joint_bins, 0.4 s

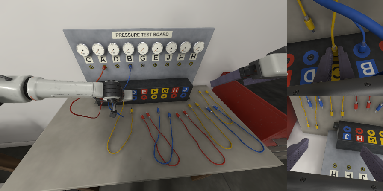R joints 83 89 -52 130 -96 84 -139, 438 -368 275, 64 0 -76, 0 100 0, 128. L joints 95 26 -108 103 -129 69 -91, 584 91 69, 62 1 -78, -1 100 0, 14. Torso joints 360. Base. Head -4 42. Camera 150 -5 487, 74 -5 -67, -7 -100 0

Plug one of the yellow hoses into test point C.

128 127 128 127 128 128 127 255 127 125 128 120 130 125 123 0 128 128 128 128 128 128
